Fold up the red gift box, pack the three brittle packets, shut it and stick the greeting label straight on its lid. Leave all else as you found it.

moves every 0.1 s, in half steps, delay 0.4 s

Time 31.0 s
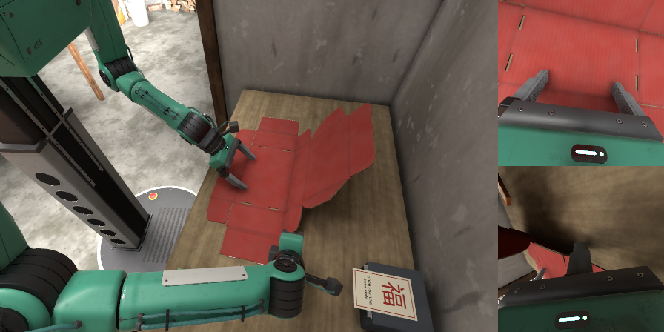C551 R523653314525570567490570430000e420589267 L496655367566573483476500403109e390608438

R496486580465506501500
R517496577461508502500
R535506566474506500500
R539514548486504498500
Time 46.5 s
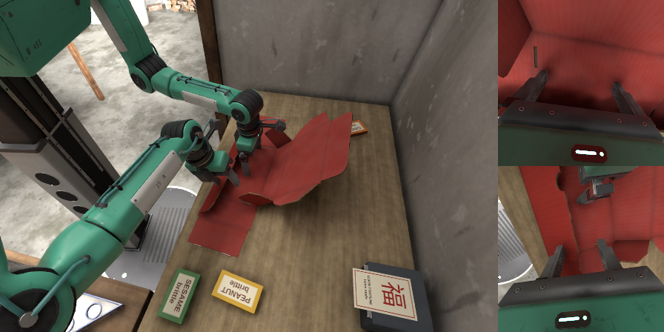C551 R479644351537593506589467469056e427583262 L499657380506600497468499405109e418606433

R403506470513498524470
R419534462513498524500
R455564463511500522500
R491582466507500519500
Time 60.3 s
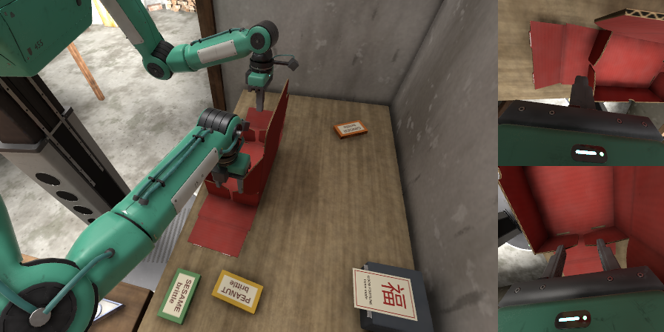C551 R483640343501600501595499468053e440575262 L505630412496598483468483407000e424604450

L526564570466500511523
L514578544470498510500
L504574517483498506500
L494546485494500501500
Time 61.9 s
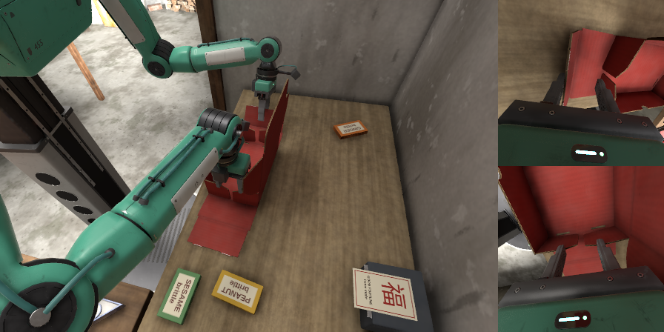C551 R483640343501600501595499468053e440575262 L508645420492595471470470409050e422604452

hold
hold
L499496496
L497484493502500500500
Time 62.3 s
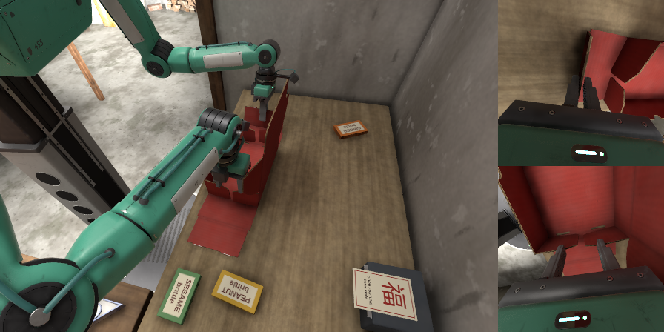C551 R483640343501600501595499468053e440575262 L508647421494597477470476408002e421604453

L497470490
L494456483502498500500
L492446475504498501500
L489446466504500501500
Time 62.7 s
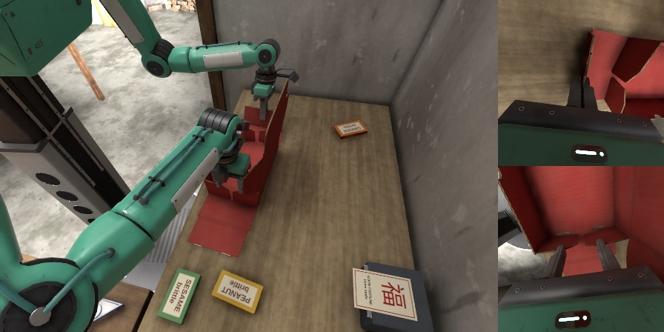C551 R483640343501600501595499468053e440575262 L508646421495597478469477408002e422604453

L488452460502500500500
L489466464502500500500
L492476469502500500500
L497488481
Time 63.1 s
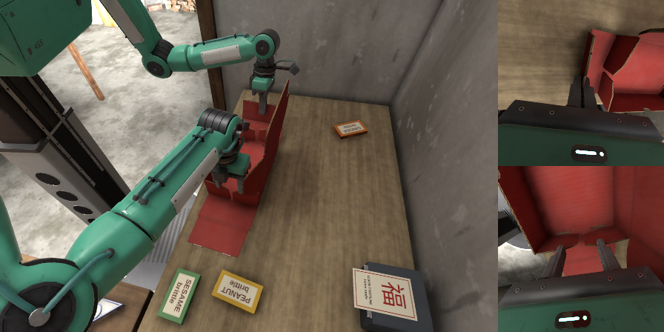C551 R483640343501600500595499468053e440575262 L507635417496598481469481407002e423604451

L499496492
hold
hold
L500498498500498500520
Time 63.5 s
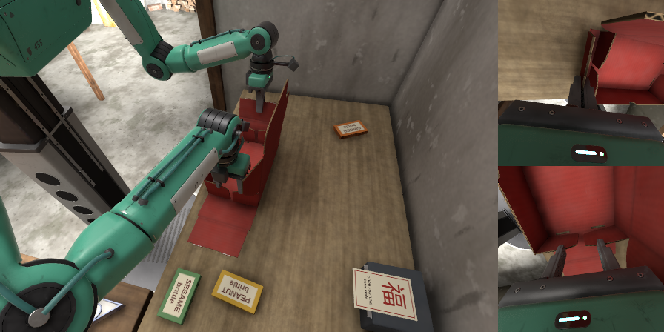C551 R483640343501600500595499468053e440575262 L505630411496599483469483406002e424604448

hold
hold
hold
L512498512496500499532
L534496533492502497500
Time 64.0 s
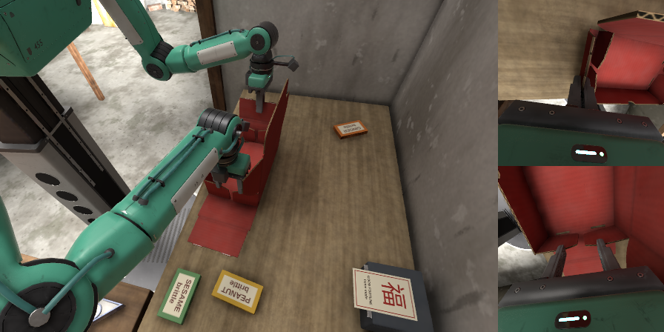C551 R483640343501600500595499468053e440575262 L505630411497599483470483406021e423605448

L552496558489504492500
L559500579487502490500
L554512589486502488500
L544528589484502488500
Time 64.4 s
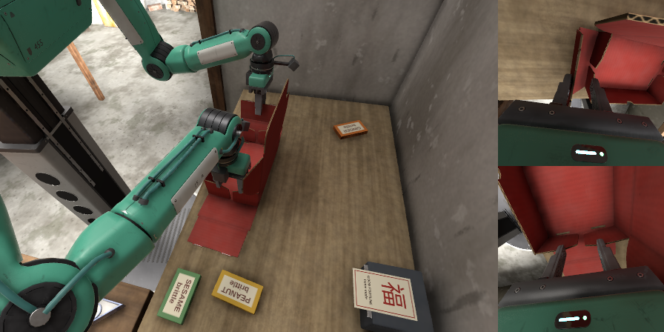C551 R483640343501600501595499468053e440575262 L507630412497598482469481407053e425604450

L527550565478504487500e484500526
L509574522469504489500
L494572475465506493500
L482550441460510494500
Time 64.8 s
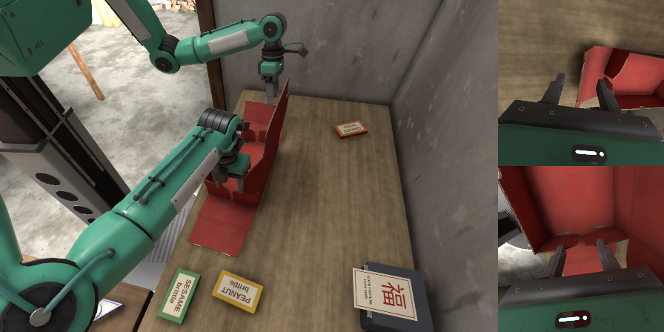C551 R483640343501600501595499468053e440575262 L519631429504596472466475410054e428602460

L479526422456512498500
L476516416453514503500
L479510422454514508500
L478508430458516512500
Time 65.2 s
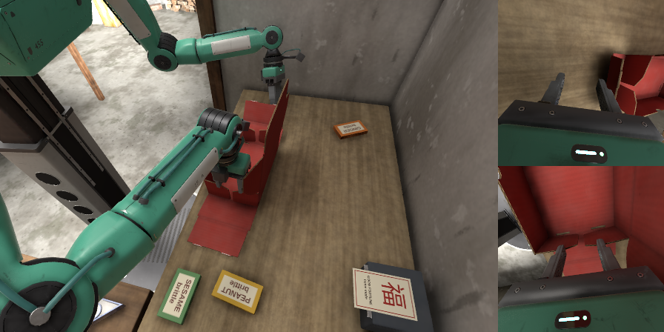C551 R483640343501600501595499468053e440575262 L520645431508586450460457419054e423603458

L480500441468512510500
L483490449485508506500
L484488457
L487484468506498501500
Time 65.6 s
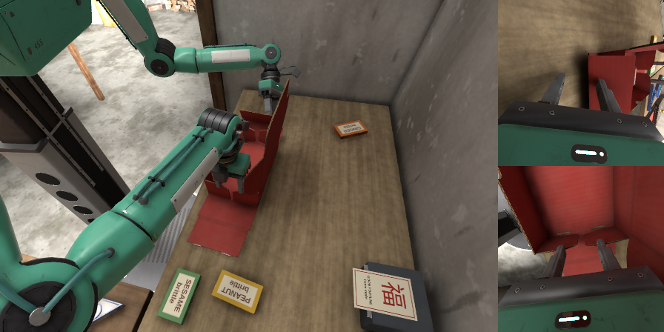C551 R483640343501600500595499468053e440575262 L516648416500564424455432443054e425604451

L488480472513496496500
L488474468521494493500
L486476460527490492503e462510472
L483482453532488490500e457510465
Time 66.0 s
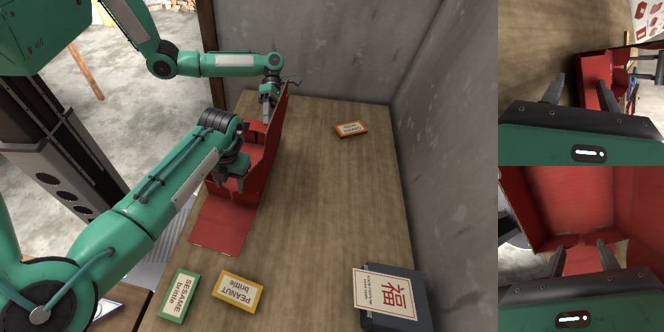C551 R483640343501600500595499468053e440575262 L513645407493555417455424453054e424604448

L479488448534488489500
L479496448536486487500
L479506461543484484500
L481514481549482481500
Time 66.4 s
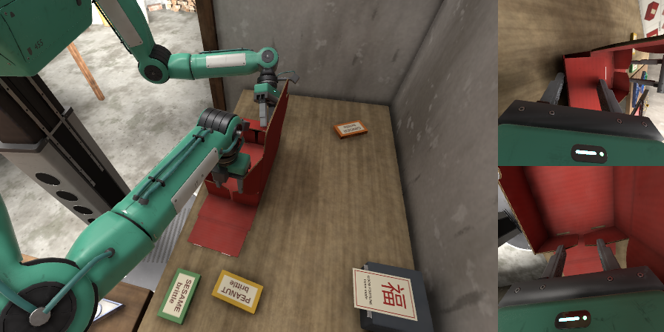C551 R483640343501600501595499468053e440575262 L511640400501568427455435439058e416606443

L485524492552480479495
L493536493548478477500
L501544494538482477489
L501548494521490483500
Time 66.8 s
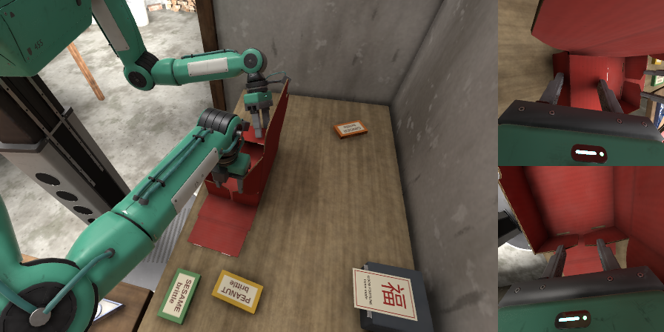C551 R483640343501600501595500468053e440575262 L507640392517586451457462418058e407608438

L501546494506498489490
L502542498499502492500
L502534498496502497490
L503522505498502500486
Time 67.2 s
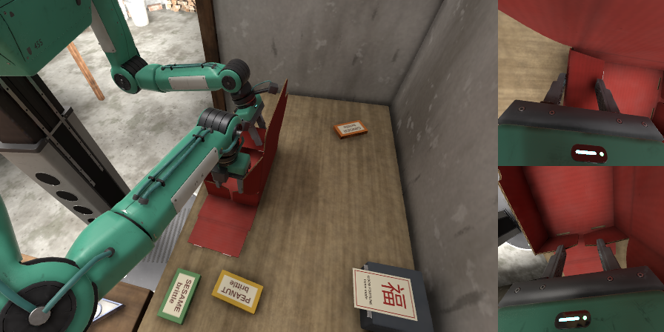C551 R483640343501600500595499468053e440575262 L507645392539591485468498405049e399608434

L501516504500502502490
L501512506500502502490
L501510506500500502490
L501510506500500502490
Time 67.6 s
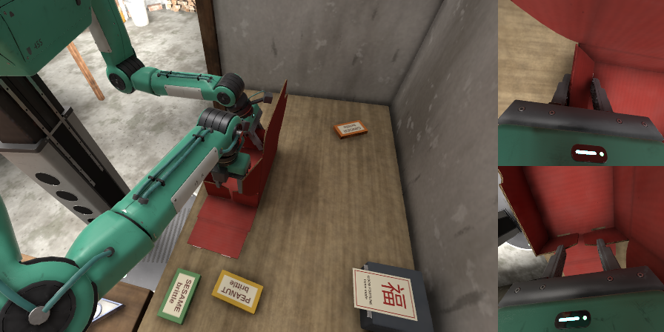C551 R483640343501600500595499468053e440575262 L508651394545588485469500405031e398608436

L501508504502502502490
L500508502502502502491
L500506500500502502492
L498506498500500502494
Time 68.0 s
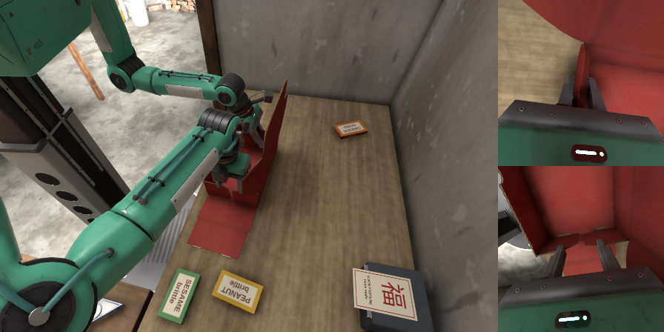C551 R483640343501600501595499468053e440575262 L509652395545588485469500405018e398608437

L498506498502500502494
L498506498502502502495
L499506496502502502495
L499506496502500502495
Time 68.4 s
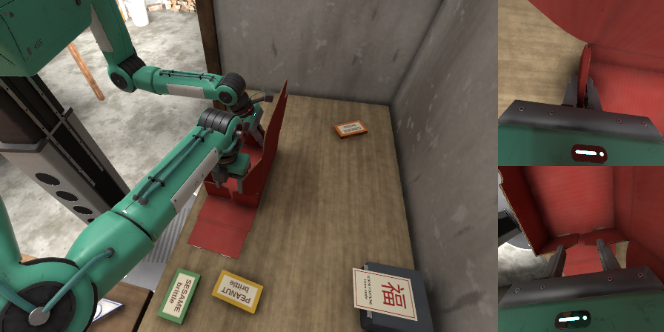C551 R483640343501600501595499468053e440575262 L509652396545588485468500405011e398608438

hold
hold
hold
L499516494498502498508
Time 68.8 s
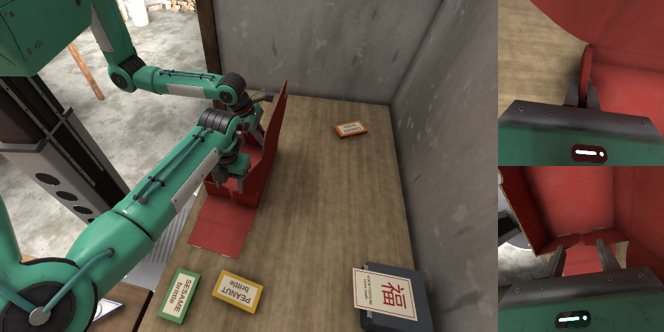C551 R483640343501600500595499468053e440575262 L509652396545588485469500405008e398608438

L501528494499502494500
L501536494499502494508
L501540494498502498500
L501546496
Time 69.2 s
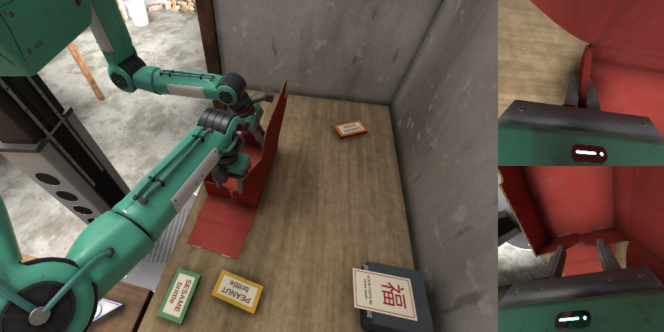C551 R483640343501600500595499468053e440575262 L509652396545588485469500405009e398608438

L501552496
L501550496500502500508
hold
L503546494499502496500
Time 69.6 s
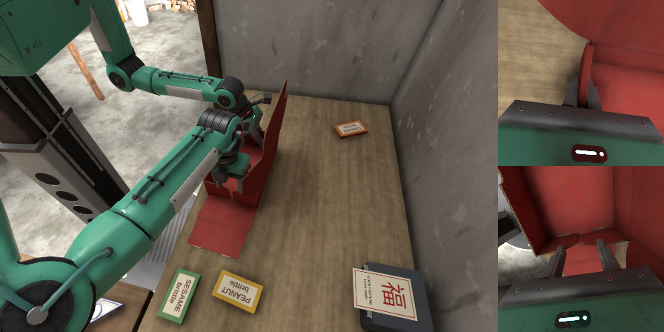C551 R483640343501600501595499468053e440574262 L509654396549586484469500405011e397608438

R495522495500500502497
R493498495
R493472491500502502500 L503542494
R493458479500520498500 L503528494
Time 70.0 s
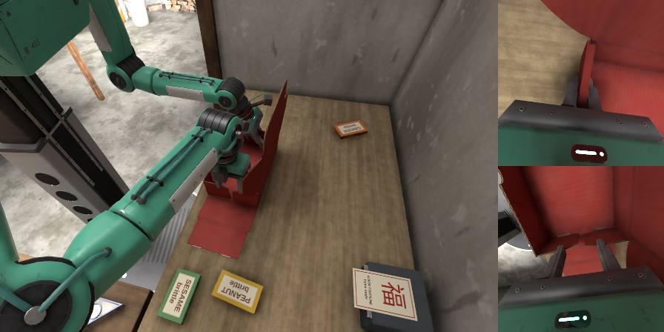C551 R483640343501600501595499468053e440575262 L509655396547587485469500405011e398608438

R491464464503540496500 L503514494
R487480454507552495500 L505510495
R481490449507558493500
R479498448507560493500 L500514502
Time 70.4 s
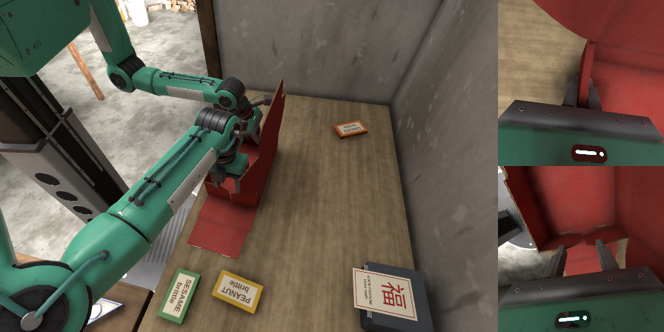C551 R482636342501600501594500466050e438573259 L509655396547587485469500405011e397608438

R481506451507562495500e443492461 L498514502499500496508
R482514455506562501500
R484520459507560505500
R485526461507560507500
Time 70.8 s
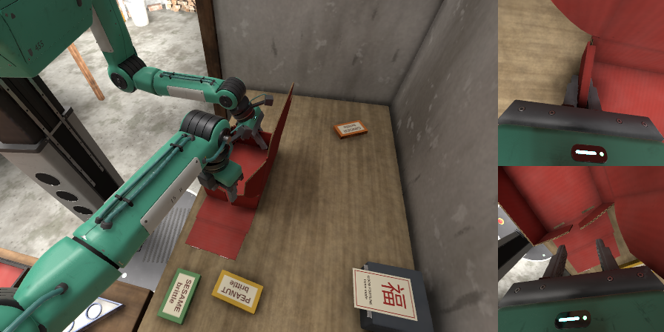C551 R479632332506600504573498432050e426572249 L510654395547587484468500405010e397608438

R485530461507562507500
R487530464507560507500
R487530464507560507500
R487532466505562507500
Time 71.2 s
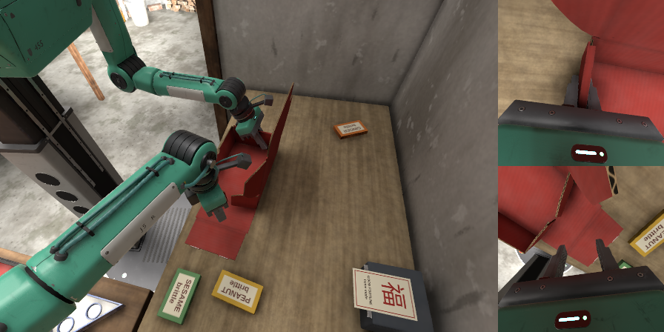C551 R476636322507600506535503406050e416572244 L510654395547587484468500405010e397608438

R488538472505558505500
R491554480504536503500
R494566489
R496554497500502500500
